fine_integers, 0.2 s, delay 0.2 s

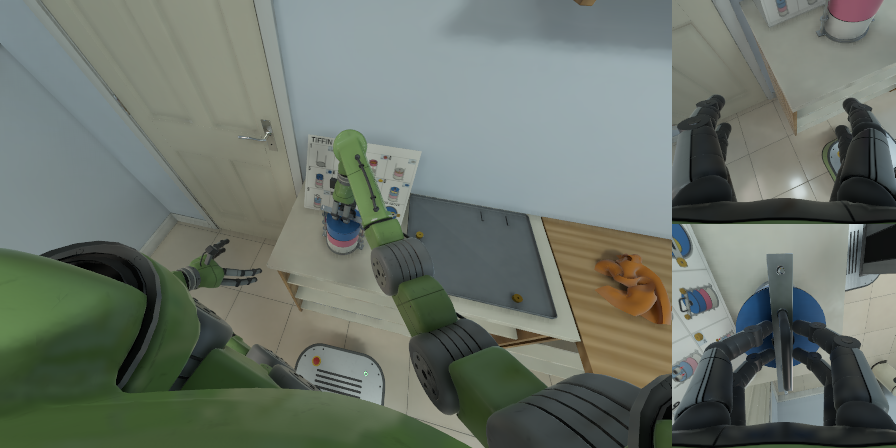R 545 84 175, -8 1 -100, -98 19 8, 19, tips 19 -19 146, 18 17 146, -18 17 146, -18 -18 146. L 329 375 133, 69 -24 -68, -44 -89 -13, 126, tips 18 74 147, 18 -74 147, -18 -74 147, -18 74 147. Base. Camera 102 17 776, 55 12 -83, 21 -98 0
54541,8377,17503,19563,-23833,-975,1917,1854,-1852,14646,1842,1665,14641,-1842,1712,14602,-1842,-1812,14587,32926,37549,13320,27288,-7169,12206,12610,1842,7400,14657,1842,-7409,14653,-1842,-7409,14653,-1843,7407,14654,0,0,0

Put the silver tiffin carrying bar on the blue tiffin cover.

54510,8355,17344,19557,-23820,-997,2624,1854,-2259,14659,1842,2064,14650,-1842,2109,14609,-1842,-2208,14599,32939,37560,13317,27294,-7175,12208,12610,1842,7402,14656,1842,-7410,14652,-1842,-7410,14652,-1842,7410,14652,-2,-20,-2
